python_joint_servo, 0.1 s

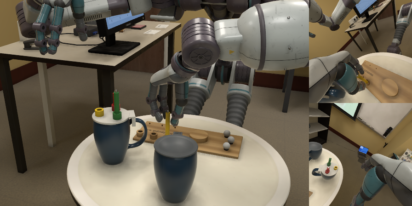R joints 98 58 -37 130 -117 103 -126, 646 -253 280, 0 0 -100, 100 0 0, 119, tips 21 -13 152, 30 130 154, 6 130 155. L joints 126 41 -97 114 115 -58 -52, 572 -5 83, 0 1 -100, 44 90 1, 24, tips 21 -36 153, 34 -81 155, 9 -81 154. Torso joints 280. Camera 1346 269 474, -85 -35 -40, -38 93 1
right.servo_j([1.718, 1.011, -0.637, 2.267, -2.040, 1.794, -2.204])
right.gripper.move(0.119)
right.move_thumb(0.021, -0.013, 0.152)
right.move_index(0.030, 0.130, 0.154)
right.move_middle(0.006, 0.130, 0.155)
left.servo_j([2.195, 0.715, -1.700, 1.996, 2.005, -1.012, -0.916])
left.gripper.move(0.024)
left.move_thumb(0.021, -0.036, 0.153)
left.move_index(0.034, -0.081, 0.155)
left.move_middle(0.009, -0.081, 0.154)
torso.move(0.280)

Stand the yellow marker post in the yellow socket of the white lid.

left.servo_j([2.195, 0.715, -1.700, 1.997, 2.004, -1.011, -0.915])
left.gripper.move(0.023)
left.move_thumb(0.021, -0.037, 0.153)
left.move_index(0.034, -0.079, 0.155)
left.move_middle(0.009, -0.079, 0.154)
